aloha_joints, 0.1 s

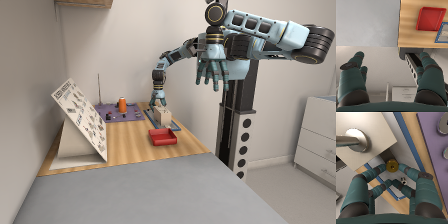R joints 49 67 -83 130 -122 77 -81, 316 -218 35, 0 0 -100, 84 -54 0, 23, tips 18 -19 131, 19 21 132, -19 7 127, -19 -7 127. L joints 97 103 -75 138 -75 106 -54, 285 360 293, 0 0 -100, 0 -100 0, 112, tips 19 66 131, 19 -66 131, -19 -66 131, -19 66 131. Torso joints 753. Base. Camera 658 1001 406, -30 -91 -29, -95 31 2
[1.694, 1.803, -1.312, 2.400, -1.304, 1.845, -0.939, 1.00, 0.019, 0.066, 0.131, 0.019, -0.066, 0.131, -0.019, -0.066, 0.131, -0.019, 0.066, 0.131, 0.863, 1.168, -1.452, 2.277, -2.138, 1.347, -1.416, 0.21, 0.018, -0.019, 0.131, 0.019, 0.021, 0.132, -0.019, 0.007, 0.127, -0.019, -0.007, 0.127, 0.753, 0.000, 0.000, 0.000]

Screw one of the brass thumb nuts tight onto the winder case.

[1.693, 1.801, -1.313, 2.399, -1.305, 1.845, -0.939, 1.00, 0.019, 0.066, 0.131, 0.019, -0.066, 0.131, -0.019, -0.066, 0.131, -0.019, 0.066, 0.131, 0.876, 1.167, -1.460, 2.265, -2.128, 1.342, -1.565, 0.25, 0.018, -0.022, 0.130, 0.019, 0.024, 0.131, -0.019, 0.011, 0.127, -0.019, -0.011, 0.127, 0.753, 0.000, 0.000, 0.000]
